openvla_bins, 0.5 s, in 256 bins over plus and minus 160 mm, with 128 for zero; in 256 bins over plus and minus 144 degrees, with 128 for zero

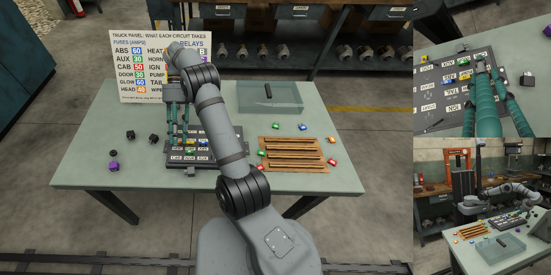R -108 12 713, -1 99 14, -89 5 -46, 39. Base. Head 2 54. Camera 646, 0 -59 -81

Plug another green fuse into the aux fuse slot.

159 105 113 131 129 128 92 128 128 128 128 128
